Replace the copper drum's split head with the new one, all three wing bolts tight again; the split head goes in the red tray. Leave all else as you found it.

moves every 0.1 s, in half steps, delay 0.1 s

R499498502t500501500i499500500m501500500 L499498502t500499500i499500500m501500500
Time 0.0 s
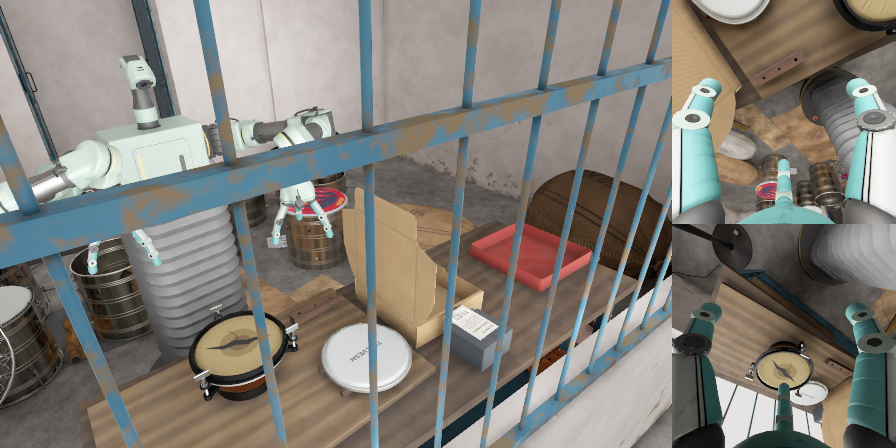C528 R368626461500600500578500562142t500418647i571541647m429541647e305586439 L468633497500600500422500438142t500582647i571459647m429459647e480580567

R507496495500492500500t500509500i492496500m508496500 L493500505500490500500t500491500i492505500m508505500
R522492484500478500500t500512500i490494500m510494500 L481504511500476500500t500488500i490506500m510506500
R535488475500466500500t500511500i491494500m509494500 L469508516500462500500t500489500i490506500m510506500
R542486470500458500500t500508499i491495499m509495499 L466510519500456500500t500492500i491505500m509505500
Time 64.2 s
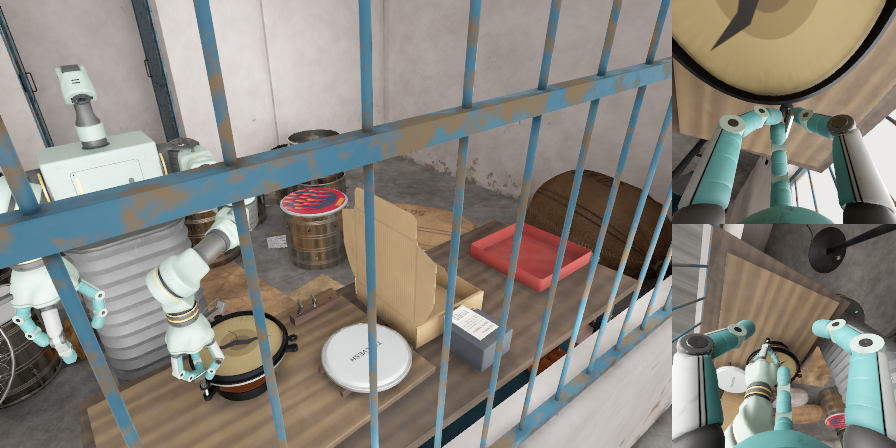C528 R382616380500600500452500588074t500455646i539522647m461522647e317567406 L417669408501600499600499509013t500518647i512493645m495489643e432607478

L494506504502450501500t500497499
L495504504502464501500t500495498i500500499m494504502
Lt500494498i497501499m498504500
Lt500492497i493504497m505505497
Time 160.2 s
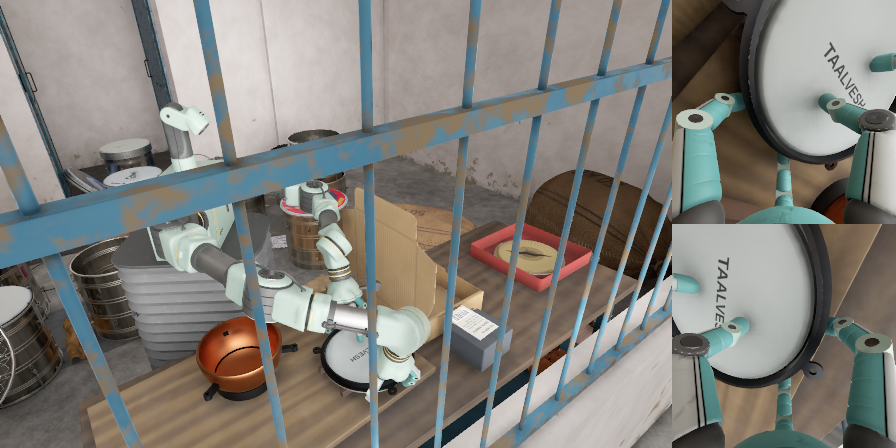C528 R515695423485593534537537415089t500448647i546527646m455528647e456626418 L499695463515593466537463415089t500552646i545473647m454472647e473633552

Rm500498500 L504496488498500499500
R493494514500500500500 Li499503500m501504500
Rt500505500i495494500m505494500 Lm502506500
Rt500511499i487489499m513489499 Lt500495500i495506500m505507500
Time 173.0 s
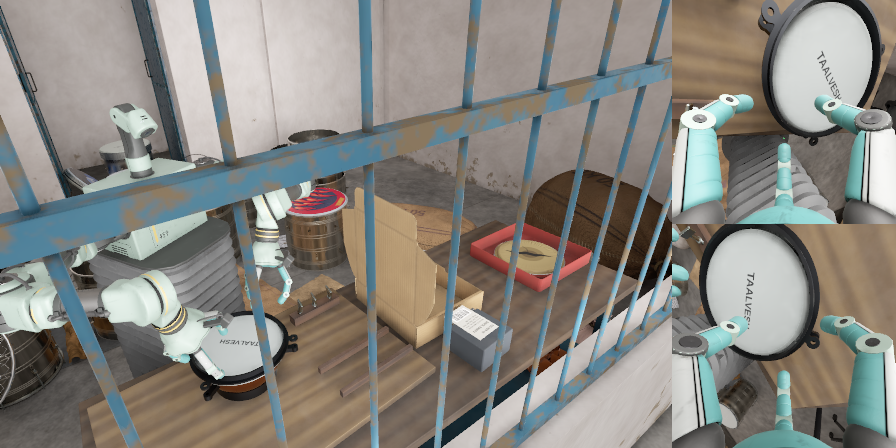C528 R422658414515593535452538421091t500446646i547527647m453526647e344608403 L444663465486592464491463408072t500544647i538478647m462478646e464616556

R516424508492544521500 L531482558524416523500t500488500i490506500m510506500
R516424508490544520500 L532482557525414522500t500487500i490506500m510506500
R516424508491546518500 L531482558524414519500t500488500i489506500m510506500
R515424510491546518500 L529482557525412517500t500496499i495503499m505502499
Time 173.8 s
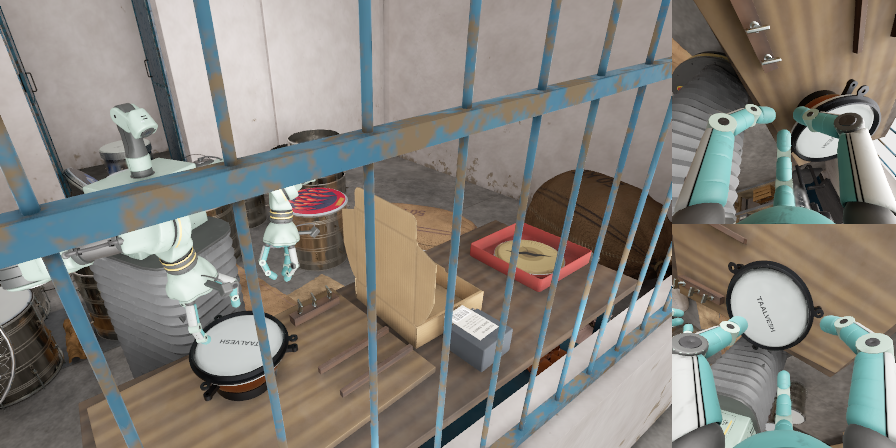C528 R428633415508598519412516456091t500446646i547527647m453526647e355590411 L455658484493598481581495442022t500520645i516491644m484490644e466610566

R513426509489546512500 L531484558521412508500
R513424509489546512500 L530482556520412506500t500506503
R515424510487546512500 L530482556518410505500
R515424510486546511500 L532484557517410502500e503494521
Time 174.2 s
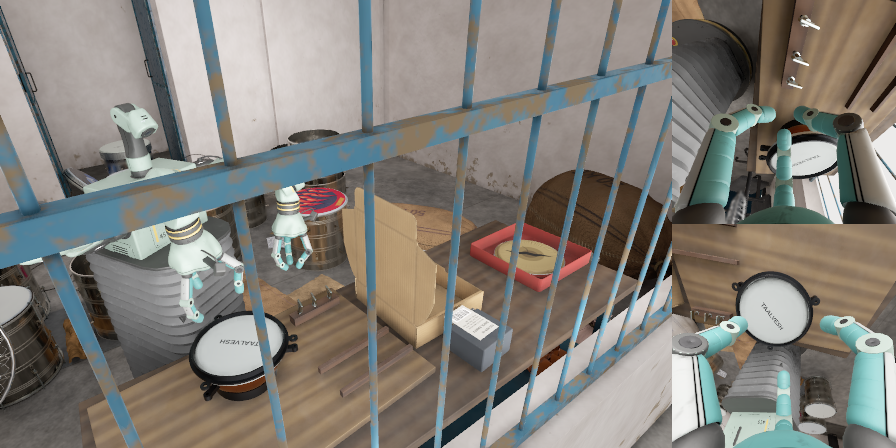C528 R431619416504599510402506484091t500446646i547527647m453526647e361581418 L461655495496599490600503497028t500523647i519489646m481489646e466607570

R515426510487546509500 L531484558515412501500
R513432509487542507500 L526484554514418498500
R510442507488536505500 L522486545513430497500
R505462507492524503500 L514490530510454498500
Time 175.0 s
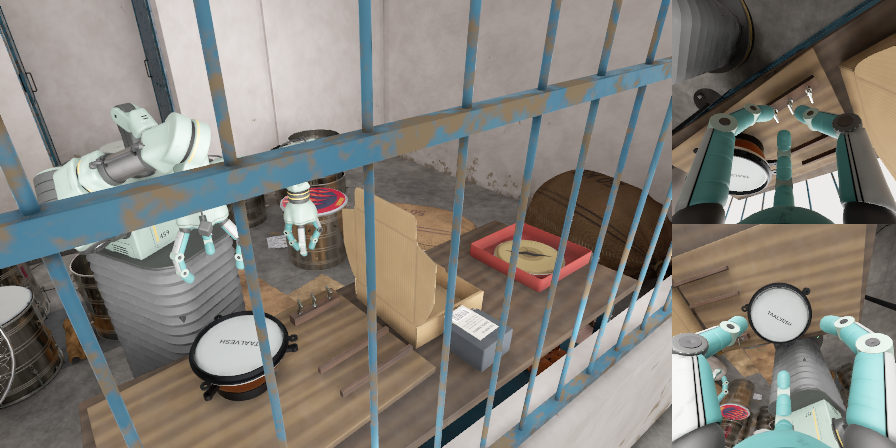C528 R434606417500600500401500514091t500446646i547527647m453526647e368571429 L467652505500600500584500554029t500523647i519489646m481489646e467605575

hold
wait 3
L497500501
hold
hold
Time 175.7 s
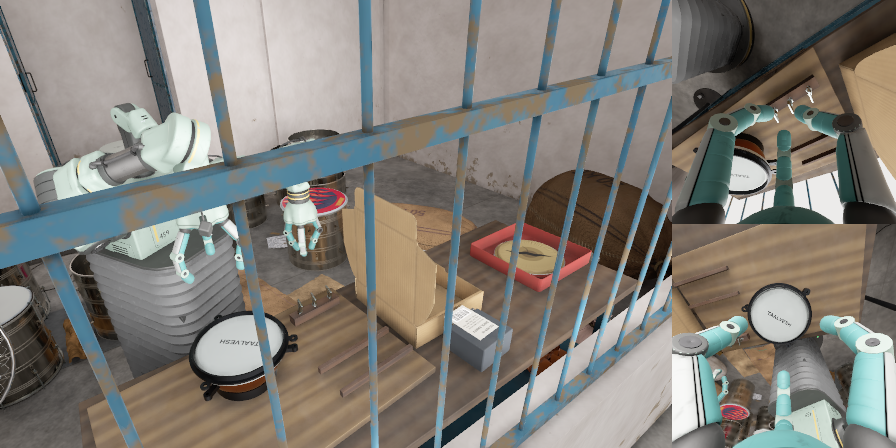C528 R434606417500600500401500514091t500446646i547527647m453526647e368571429 L467652505500600500585500553029t500523647i519489646m481489646e467605575

hold
B500499499
B503492489
B506478472
B510464454
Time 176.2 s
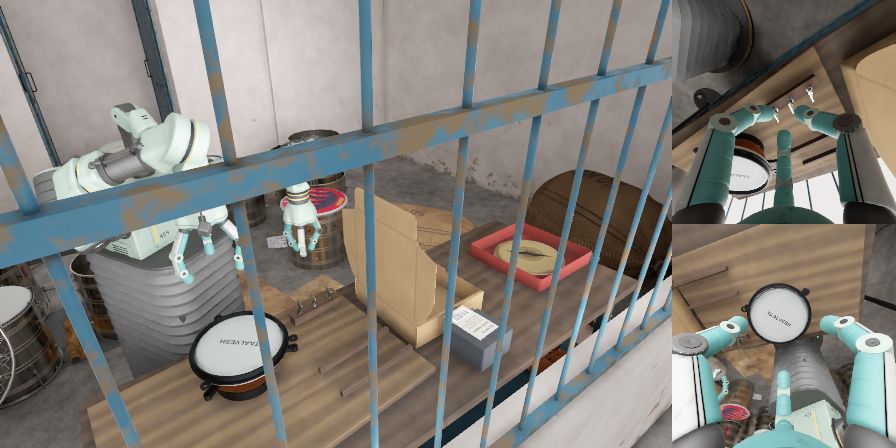C528 R430605413500600499401500517091t500446646i547527647m453526647e364571424 L466652500499600498586501551029t500523647i519489646m481489646e467605567

B512454443
B513452439
R494498499 B511457445
B509469460
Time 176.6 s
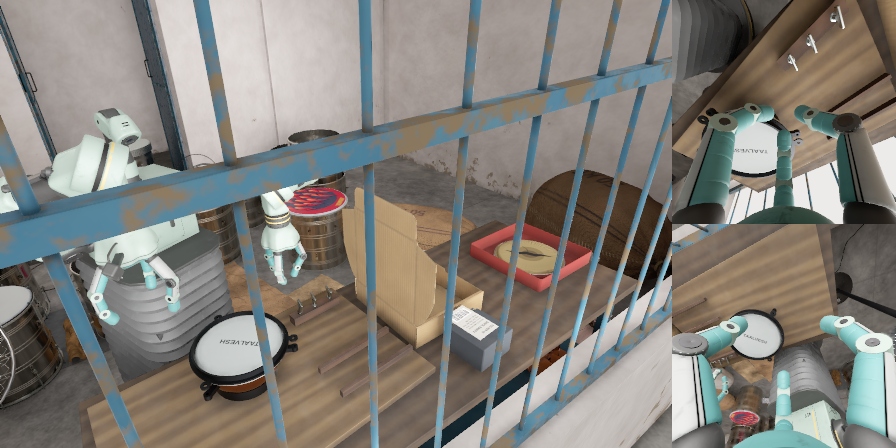C528 R400607377501600501406500533091t500446646i547527647m453526647e338571404 L450653458500600501593500536029t500523647i519489646m481489646e464605528

B504484480
hold
hold
hold
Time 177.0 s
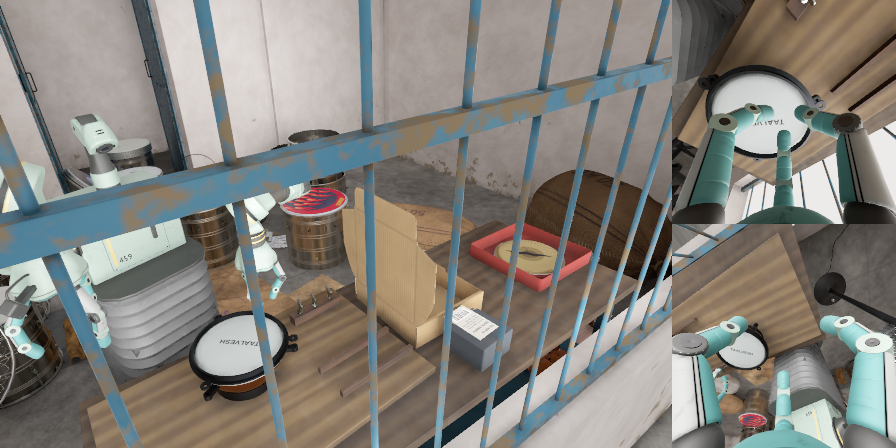C528 R394605374501600500407501536091t500446646i547527647m453526647e333570401 L447652452500600500595500532029t500523647i519489646m481489646e463605521

hold
hold
hold
hold
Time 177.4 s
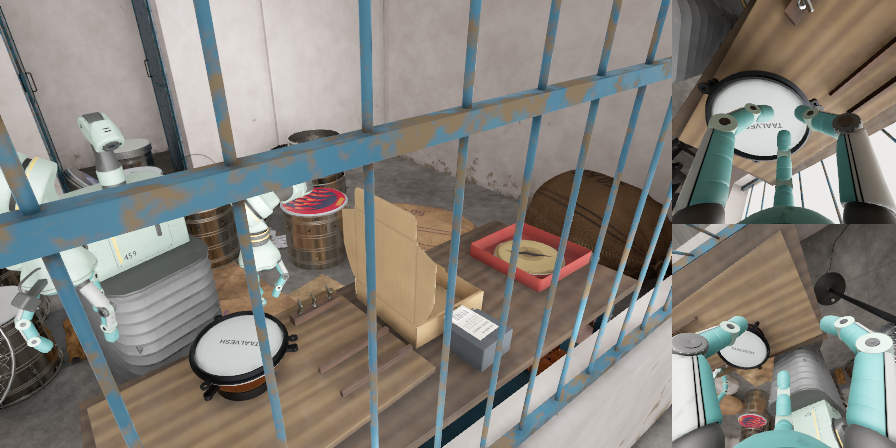C528 R394606373501600500407500536091t500446646i547527647m453526647e333571400 L447652452500600500595500532029t500523647i519489646m481489646e463605520

hold
hold
hold
hold
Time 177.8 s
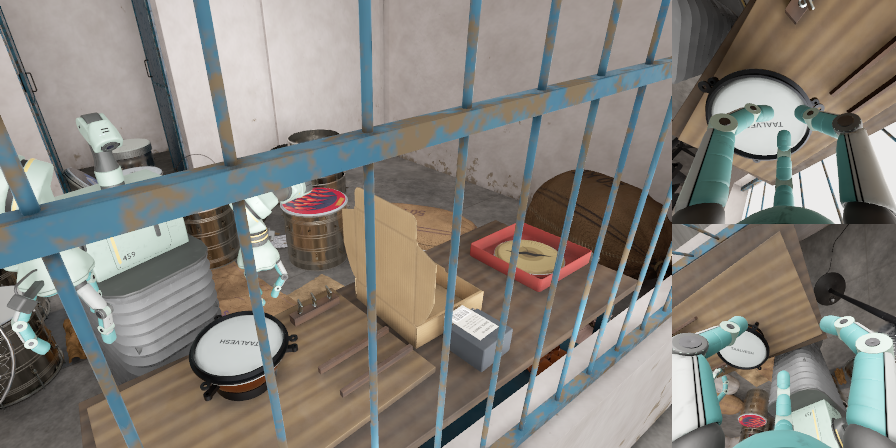C528 R395605374501600500407500536091t500446646i547527647m453526647e333571400 L447652452500600500595500533029t500523647i519489646m481489646e463605520

hold
L509498518500498500500
L523500539500494500500
L544512567500490500500
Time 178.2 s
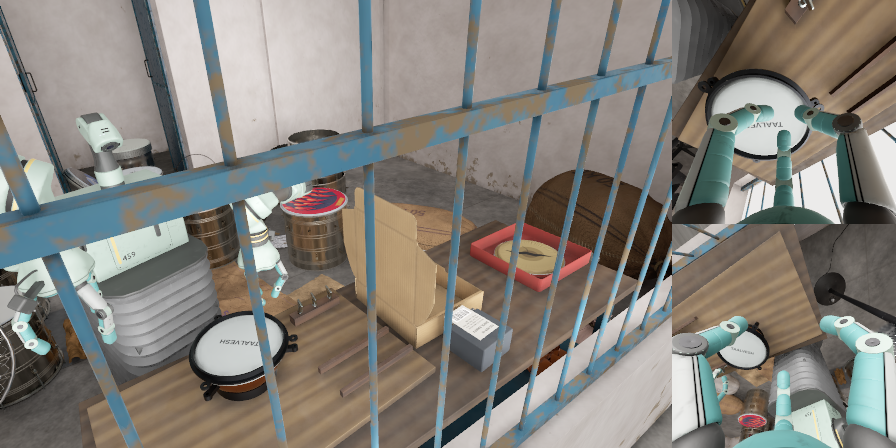C528 R394606373501600500407500536091t500446646i547527647m453526647e333571400 L448652453500600500594500533029t500523647i519489646m481489646e464605522

L561526587500488500500
L570540601500486500500
L573544607500484500500
L573546607500484500500
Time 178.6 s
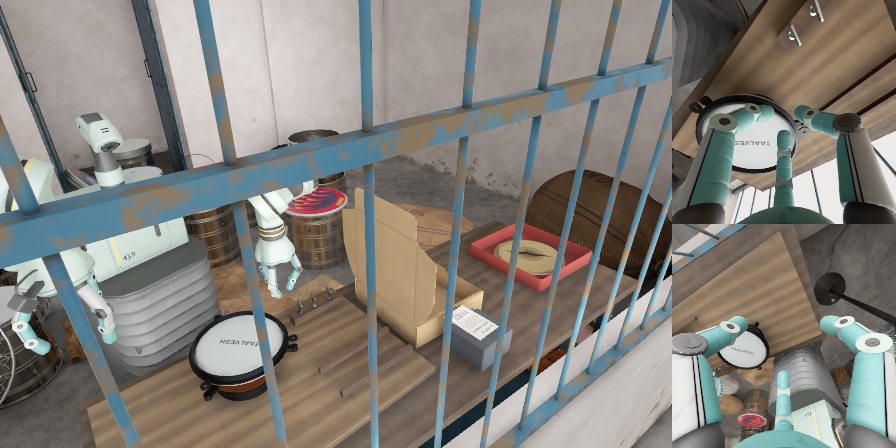C528 R395606374501600500407500536091t500446646i547527647m453526647e333571400 L458657467500600500592500540029t500523647i519489646m481489646e468609539

L573544607500484500500
L572546606501484498500
L572544606501484498500
L570548605503484499500
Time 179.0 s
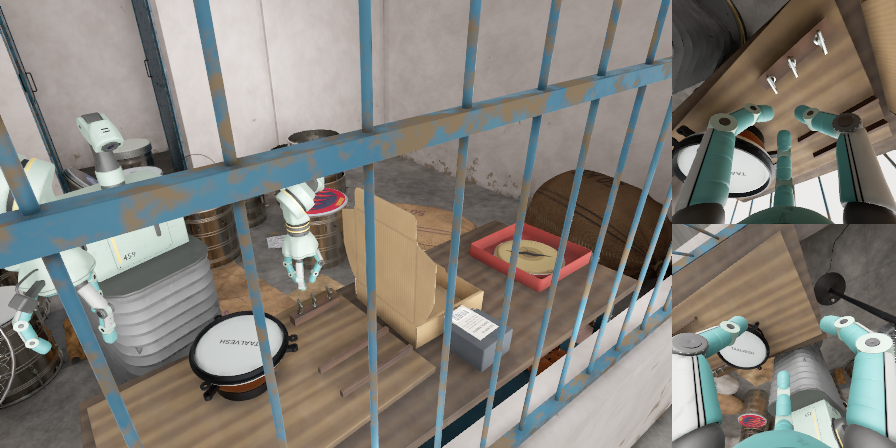C528 R395605374501600500407500536091t500446646i547527647m453526647e333571400 L473666487500600500587500549029t500523647i519489646m481489646e470615558

L565548596502486501500
L549552572500488500500
L529552544
L511538519
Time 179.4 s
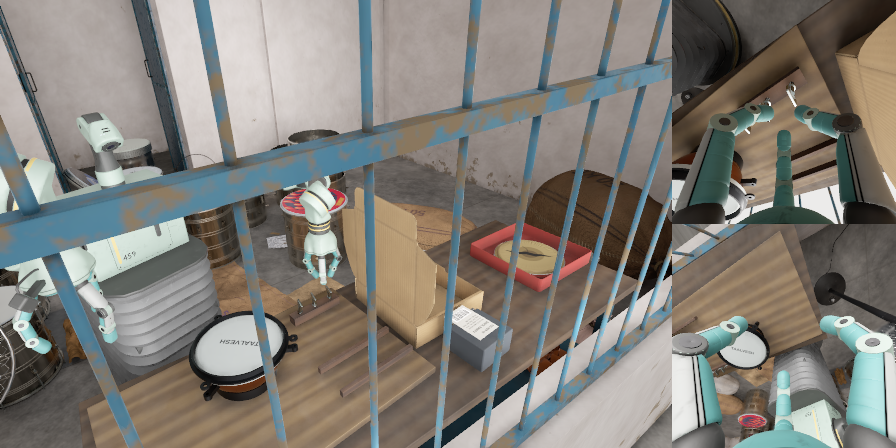C528 R395605374500600500407500536091t500446646i547527647m453526647e333571400 L482675501499600500583501556029t500523647i519489646m481489646e469620570

L502520505501500498500
hold
hold
hold
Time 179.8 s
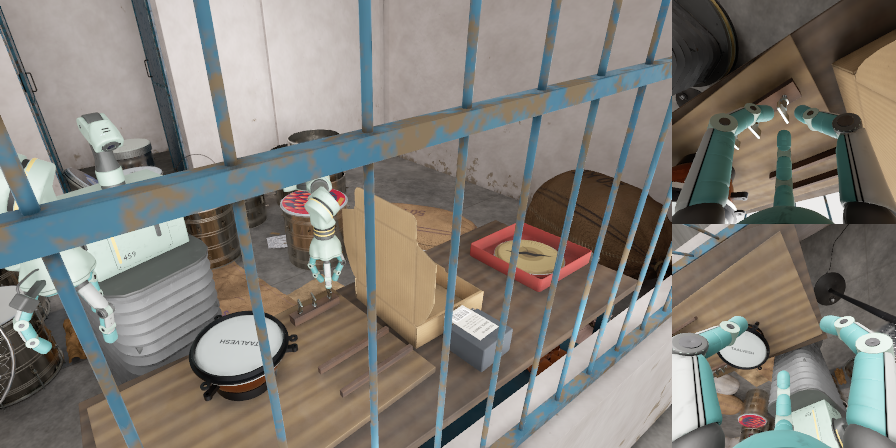C528 R395606374500600500407500536091t500446646i547527647m453526647e333571400 L483678501500600500583500556029t500523647i519489646m481489646e468621570

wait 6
L496496498
hold
hold
hold
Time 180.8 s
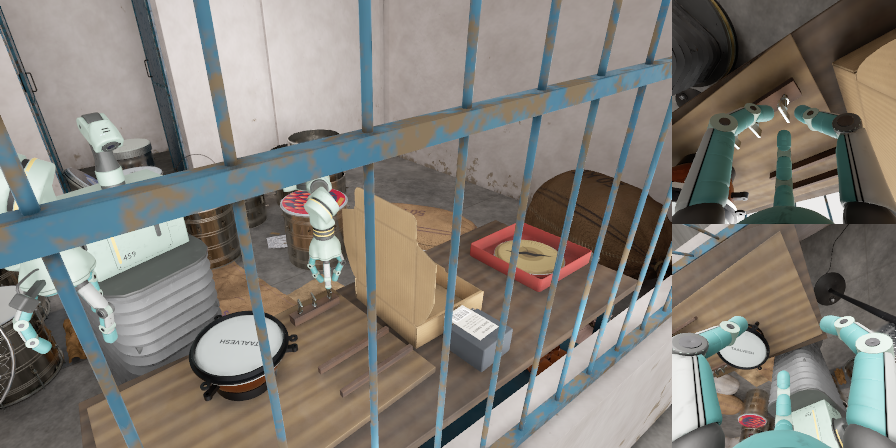C528 R395605374500600500407500536091t500446646i547527647m453526647e333571400 L483678501500600500583500556029t500523647i519489646m481489646e469621570

L496508495500510500500
L491520491500518500500
L491532491500518500500
L494534495
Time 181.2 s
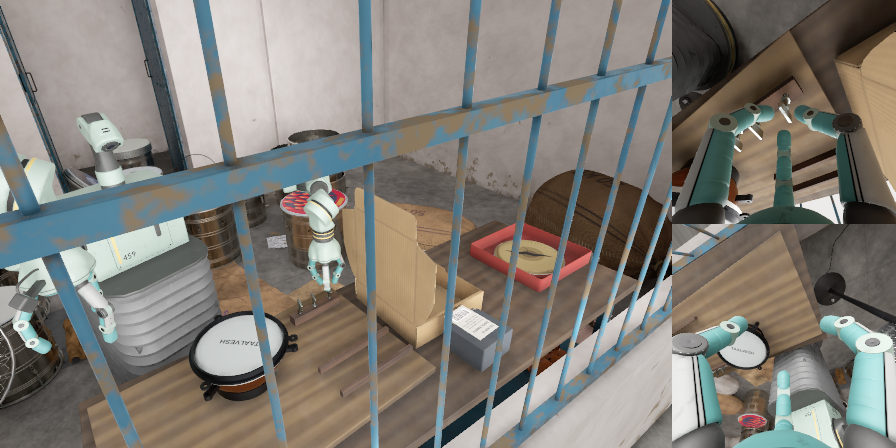C528 R395605374500600500407500536091t500446646i547527647m453526647e333571400 L482682500500600500587500549029t500523647i519489646m481489646e469622569

L496524498500504500500
hold
hold
hold
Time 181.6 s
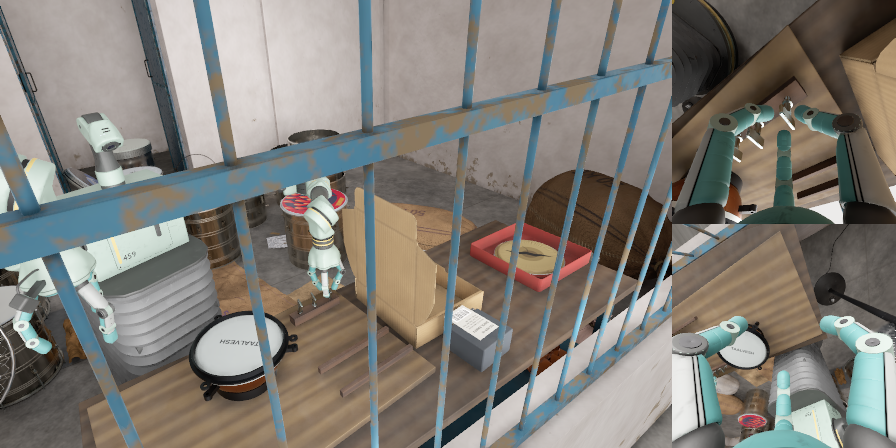C528 R395605374500600500407500536091t500446646i547527647m453526647e333571400 L482684499500600500588500548029t500523647i519489646m481489646e469624569

L497502501t500495500i497501501m503501501
L499504502i496502501m503502501
L499504502t500494500i496502500m504502500
Lt500494500i495503500m505503500
Lt500495500i495503500m505503500
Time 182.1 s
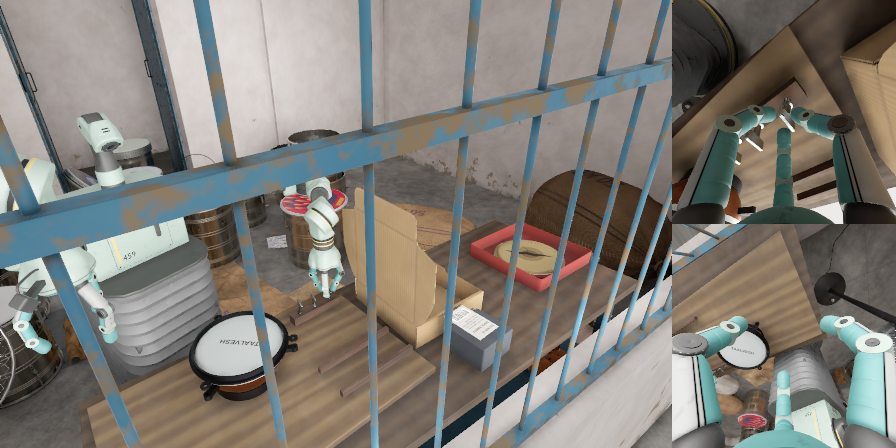C528 R395605374500600500407500536091t500446646i547527647m453526647e333571400 L482685500500600500588500548019t500516647i515491647m484491647e469625569

Lt500494500i495503500m505503500
Lt500494500i495503500m505503500
Lt500500499i495503499m505503499
Li495503499m505503499
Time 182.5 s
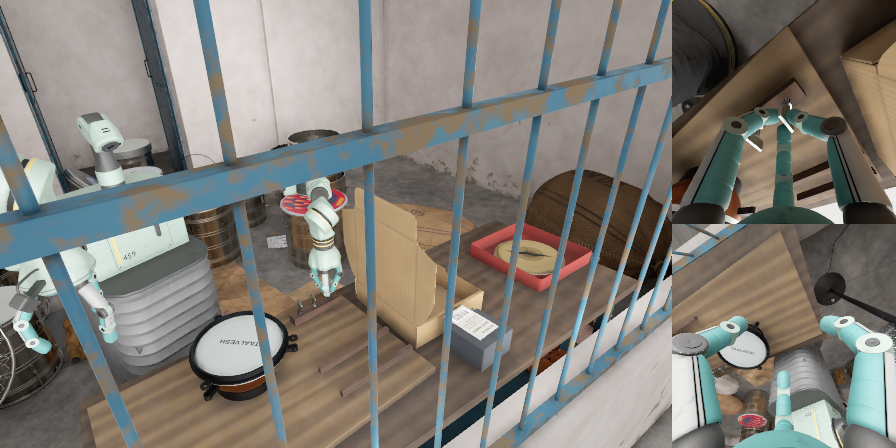C528 R395605374500600500407500536091t500446646i547527647m453526647e333571400 L482685500500600500588500548009t500512648i510494647m489493647e469625569

Li499501499m506504499
hold
Lm505503500
Lt500492496i490506494m508505494
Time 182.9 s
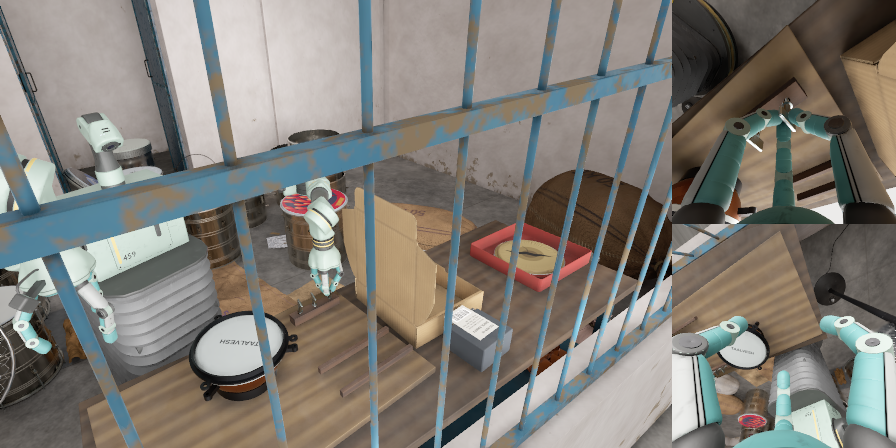C528 R395606374500600500407500536091t500446646i547527647m453526647e333571400 L482685500500600500588500548006t500515647i509494647m494496647e469625569

Lt500484492i480512487m517510487
Lt500478487i474515480m523514479
Lt500480488m523514480
hold
Lt500481489
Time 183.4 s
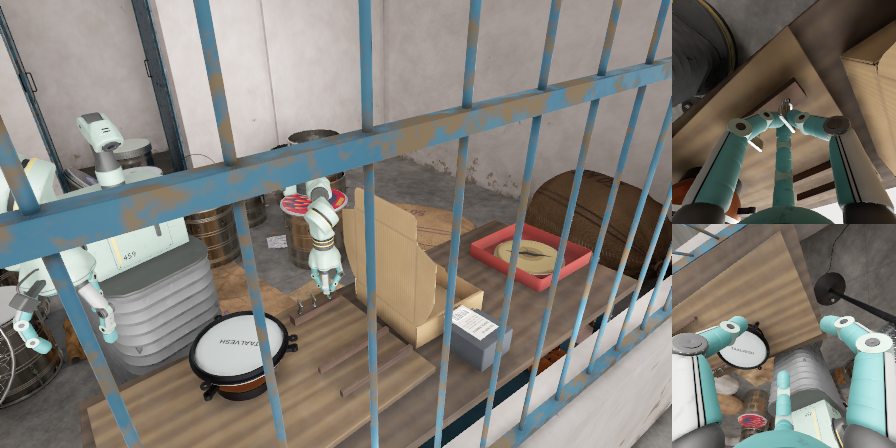C528 R395605374500600500407500536091t500446646i547527647m453526647e333571400 L482686500500600500588500548000t500512645i506496645m495497645e469625569

L496488498
L496472498
L496456498
L496448500500502500500
L489442490500508500500
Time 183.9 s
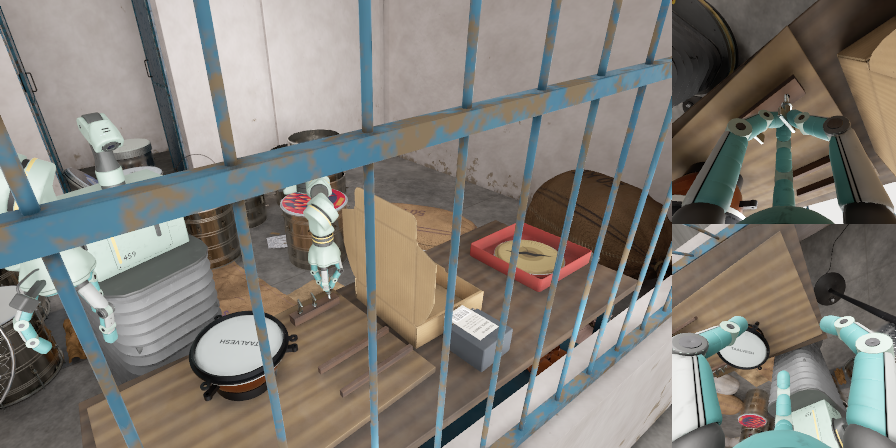C528 R395605374500600500407500536091t500446646i547527647m453526647e333571400 L482680499500600500588500548000t500512645i506496645m495497645e469622569

L477440470500520500500
L465438451500532500500
L456440437500542500500
L452442431500546500500
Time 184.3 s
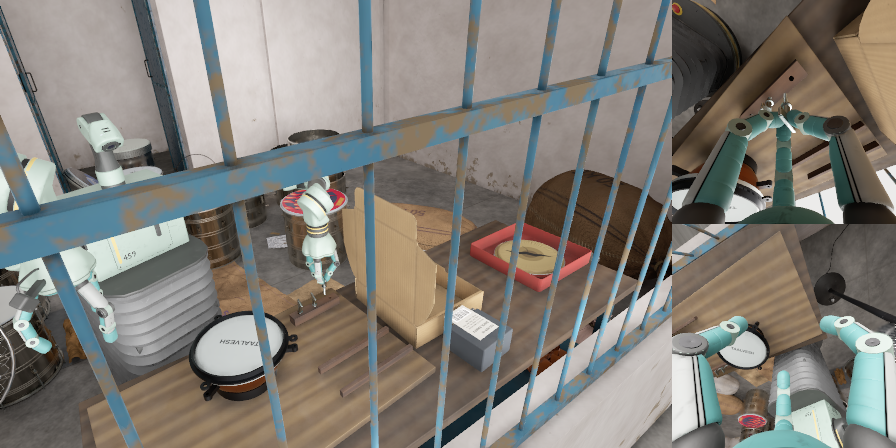C528 R395605374500600500407500536091t500446646i547527647m453526647e333571400 L477670493500600500594500534000t500512645i506496645m495497645e469616563

L449444429500546500500
L449444429500546500500
L449446429500546500500
L449450429498548499500
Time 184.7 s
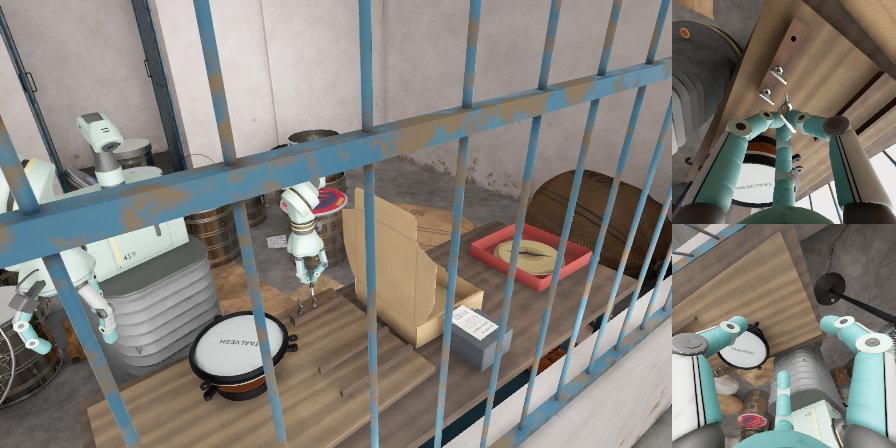C528 R395606374500600500407500536091t500446646i547527647m453526647e333571400 L468660479500600500600500503000t500512645i506496645m495497645e469610551

L450456430498548499500
L450464430497548501500
L450470430497546501500
L450478430500546500500
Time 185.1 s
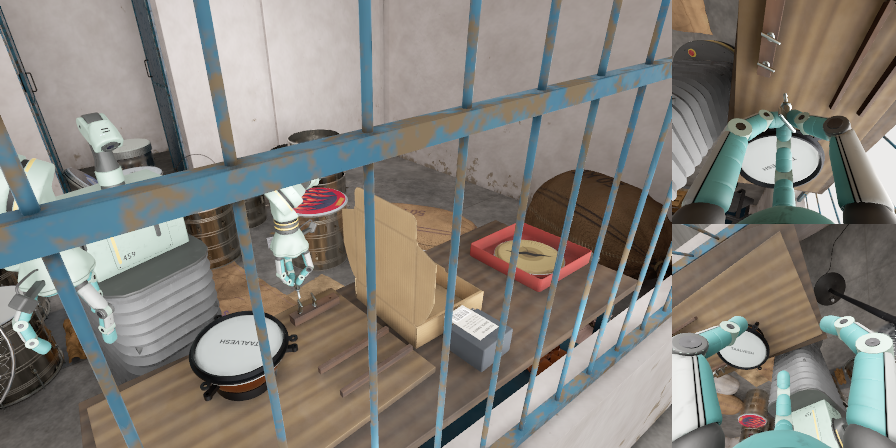C528 R395606374500600500407500536091t500446646i547527647m453526647e333571400 L461655468500600499598500479000t500512645i506496645m495497645e467605539

L449484429498546499500
L450488430498546499500
L450492430498546499500
L450496432498548499500
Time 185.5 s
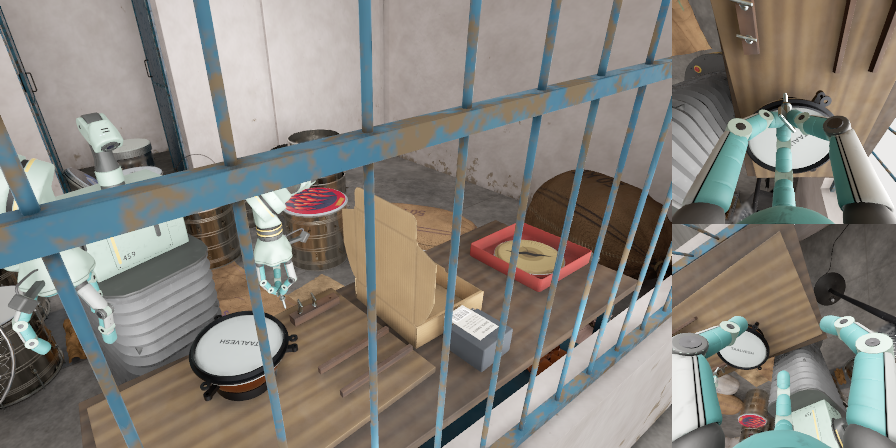C528 R395606374500600500407500536091t500446646i547527647m453526647e333571400 L451653455500600499587500450000t500512645i506496645m495497645e464602526

L450498430498548499500
L450498430498548499500
L450498430500546500500
L450498432500546500500
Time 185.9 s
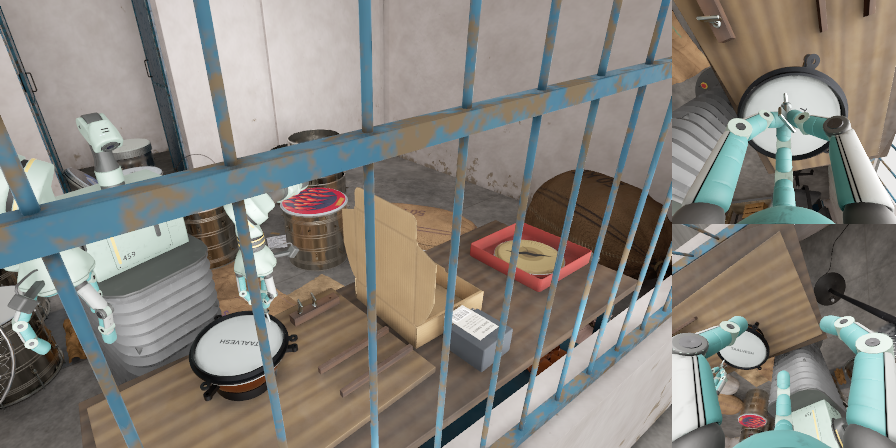C528 R395606374500600500407500536091t500446646i547527647m453526647e333571400 L444653444500600499572499430000t500512645i506496645m495497645e459600514

L450498432498546499500
L451496433498546499500
L451496433498546499500
L452496431498546499500
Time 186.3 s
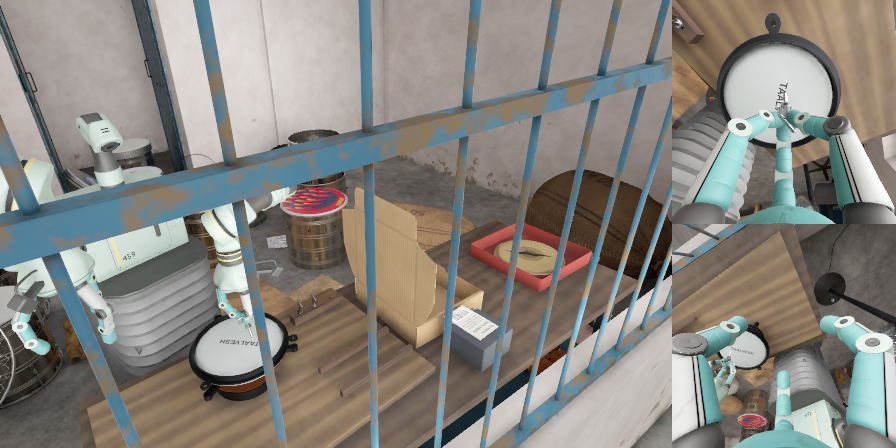C528 R394606374501600500407500536091t500446646i547527647m453526647e333571400 L434653430500600499547499412000t500512645i506496645m495497645e451599501

L450498430498548499500
L450498432498548499500
L451498433498548499500
L451498433498546499500
